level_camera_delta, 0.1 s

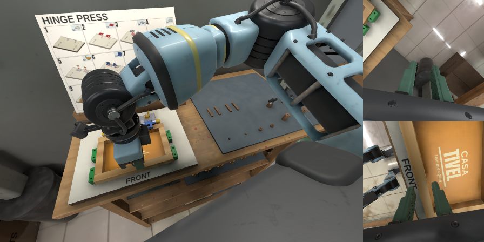R -116 344 171, 0 100 -1, -31 0 95, 29. L -397 179 33, 0 100 0, -63 0 -78, 25. Base. Head -26 48. Camera 423, 0 74 67, 100 0 0

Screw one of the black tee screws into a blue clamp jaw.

R541488524500499500500 L500500501 B500500500 E501500
